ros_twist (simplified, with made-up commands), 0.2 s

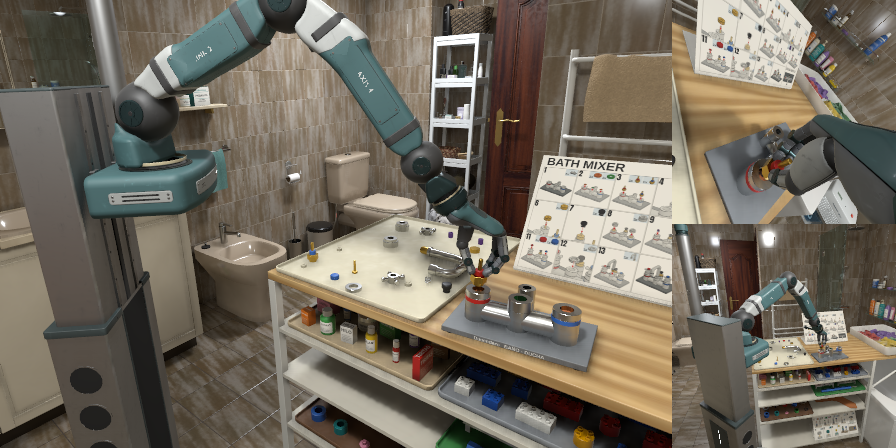R 678 -154 999, 0 0 -100, 97 -26 0, 10, tips 15 34 124, 24 59 125, 6 59 124. Base. Camera 358 -923 1359, 6 95 -31, 100 -8 -4

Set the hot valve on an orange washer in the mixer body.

twist: {linear: {x: 0.001, y: 0.003, z: -0.017}, angular: {x: -0.09, y: -0.04, z: 0.08}}
gripper: {position: 0.000}
thumb: {thumb_x: 0.000, thumb_y: 0.000, thumb_z: 0.000}
index: {index_x: 0.000, index_y: 0.000, index_z: 0.000}
middle: {middle_x: 0.000, middle_y: 0.000, middle_z: 0.000}
cmd_vel: {linear: {x: 0.000, y: 0.000}, angular: {z: 0.00}}
